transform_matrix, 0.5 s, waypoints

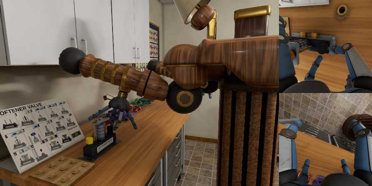R 248 -723 1133, 0 0 -100, 24 97 0, 195, tips 0 -110 179, 109 0 179, 0 109 179, -109 0 179. L 570 36 1049, 20 27 -94, 81 -59 0, 38, tips 0 29 179, 146 0 157, 0 -29 179, -146 0 158. Base. Camera -104 876 1411, 50 -85 -15, -87 -50 -3
right matrix: -0.970 0.245 -0.002 0.248 0.245 0.970 0.001 -0.723 0.002 0.001 -1.000 1.133; gripper: 0.195; thumb: 0.000 -0.110 0.179; index: 0.109 0.000 0.179; middle: 0.000 0.109 0.179; ring: -0.109 0.000 0.179
left matrix: 0.554 0.807 0.204 0.570 0.759 -0.590 0.275 0.036 0.342 0.002 -0.940 1.049; gripper: 0.038; thumb: 0.000 0.029 0.179; index: 0.146 0.000 0.157; middle: 0.000 -0.029 0.179; ring: -0.146 0.000 0.158
base: 0.000 0.000 0.000

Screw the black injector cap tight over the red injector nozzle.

right matrix: -0.970 0.245 -0.002 0.248 0.245 0.970 0.002 -0.723 0.002 0.001 -1.000 1.133
left matrix: 0.436 0.886 0.159 0.580 0.832 -0.464 0.304 0.050 0.343 0.000 -0.939 1.049; gripper: 0.039; thumb: 0.000 0.028 0.179; index: 0.145 0.000 0.158; middle: 0.000 -0.027 0.179; ring: -0.145 0.000 0.158
